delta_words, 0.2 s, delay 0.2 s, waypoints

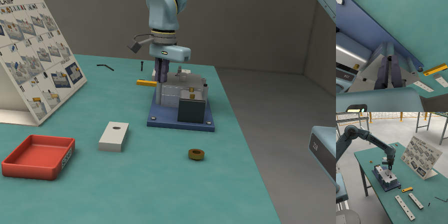R -3 229 989, -1 100 1, -80 -1 59, 7. Base. Camera 317, 3 31 95, 100 -8 0

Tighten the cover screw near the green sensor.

R left 5 up 1 near 4 ccw 39 tipright 1 open 8 B500500500
